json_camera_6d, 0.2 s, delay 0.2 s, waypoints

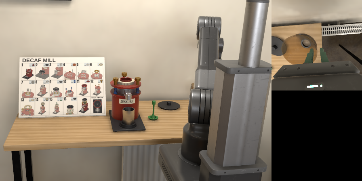R 417 -29 1831, -3 95 31, 98 -2 17, 22. Base. Camera 652, 3 -95 -32
{"arm": {"position": [0.417, -0.029, 1.831], "rotation": [-0.171, -0.313, 0.934, 0.985, -0.021, 0.173], "gripper": 0.022}, "base": [0.000, 0.000, 0.000]}

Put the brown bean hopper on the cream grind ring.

{"arm": {"position": [0.417, -0.014, 1.836], "rotation": [-0.170, -0.314, 0.934, 0.985, -0.020, 0.172], "gripper": 0.005}, "base": [0.000, 0.000, -0.001]}
